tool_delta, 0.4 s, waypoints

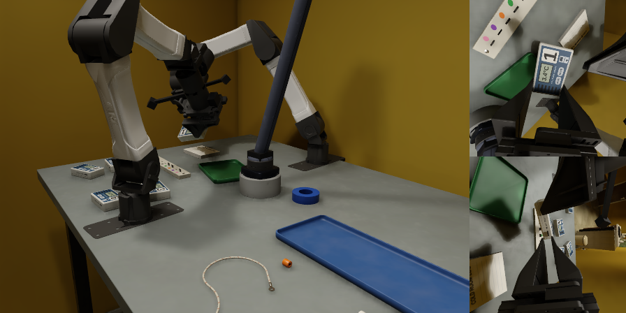R -122 200 1153, -24 59 -77, -43 -77 -46, 14. L -103 222 1078, 28 82 50, 25 -57 78, 50. Camera 346, 0 27 96, 100 1 0

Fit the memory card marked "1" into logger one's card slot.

R468459411494475512500 L560480496507514461490
